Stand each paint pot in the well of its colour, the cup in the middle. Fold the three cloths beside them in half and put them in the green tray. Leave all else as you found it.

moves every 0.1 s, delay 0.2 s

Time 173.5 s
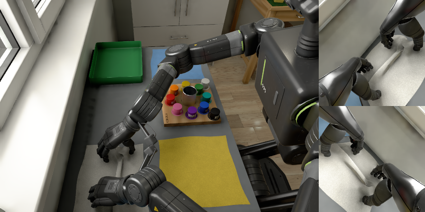C548 R469667348496600499406496467070t515504624i521589626m504589625r487590622l473591609e523627431 L470667313496600501597504474070t515496624i521411626m504411626r487410622l472409609e556612256

R505503502t499492499i500503499m500503500r500503500l500503499 L505502499t501506500i500497500m500497500r500497500l499495498
R505503503t500489499i500504500m500504500r500504500l500504498 L505503499t501509499i500497500m500497500r500497500l499494498
R505503503t500486499i500504500m500504500r500504500 L505503499t501512499i500496500m500496500r500496500l499493497
R505503503t500487498i500502500m500502500r500502500 L506503499t500513498
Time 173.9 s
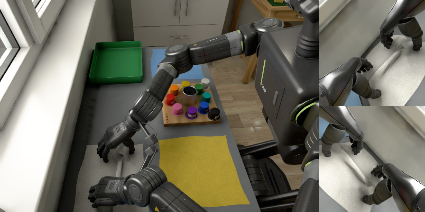C548 R469667348496600499406496468075t515504625i521594625m504594625r487595622l473595607e523627431 L470667312496600501596504474074t515495625i521406626m504407626r487406622l473407608e557612256

R506503502t500485497i500504500m500504500r500504500l499505498 L506503499t501516498i500496500m500496500r500496500l500495498
R506503502t500485496i500505500m500505500r500505500l499506497 L506502500t501514498
R505502502t500486496i500505500m500505500l499506497 L506502500t501514497i500496500m500495500r500495500l499494497
R505502503t500489496m500504500r500503499l499504498 L505501499t500511496i500496500m500496500r500496500
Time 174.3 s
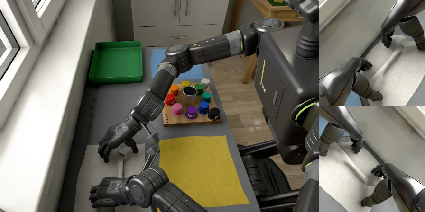C548 R471667349496600499406496467092t515492624i521600626m504599625r487600622l473597606e523628432 L472667312496600501596504474091t516508624i521401626m504402626r487401622l472403606e558612255

R505501503t500491497i500502500m500504500r501503499l499505497 L505501499t500510496i500496499m500495500r500495500l500496498
R504501503t500494498 L505500500t499508496i500496498m500494499r500495500l500494497
R504500502t500495498i500503499m500504500r500504500l500505497 L504499500
R504499502t500499499 L503499500t501499501m500497500
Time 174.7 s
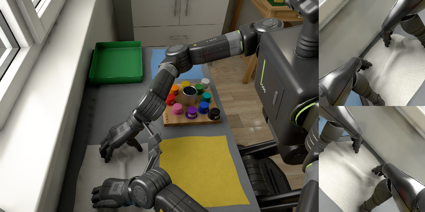C548 R472668349496600499406496467096t515482621i521602626m504604625r488603621l472599605e523629433 L473668312496600501597504474096t516519620i521399626m504396625r487395622l472398604e559612254

R505499502t501501500 Lt502493503
R506499501t500504501l499504498 L503499501t502492504
R507499501t500504502e499498501 Lt499491503m500501500
R507499501t500504502 L502499501t499492503
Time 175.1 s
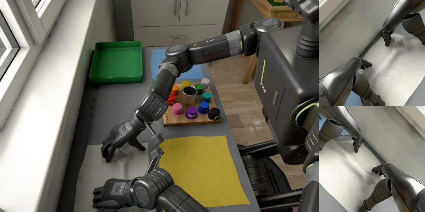C548 R474668349496600499406495467096t515481620i521605624m504606626r487607621l473602604e523629434 L474668311496600501596504474096t516518621i521398626m504393625r487393622l472396602e560612254

R506500501t501504502 Lt499492503
R505501501 Lt499492503
Rt503502501
Lt500493502
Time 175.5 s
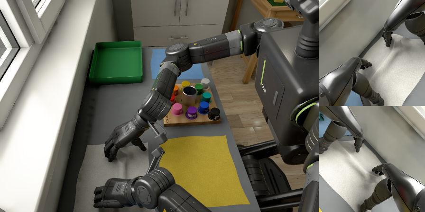C548 R476667350496600499406496467096t513487623i521605624m504606626r487607621l472604602e523628435 L475667312496600501596504474096t515514622i521398626m504394625r487393622l472396602e560612254

hold
Rt504500500 Lt500494502
R501501500
R501497500 L500497500
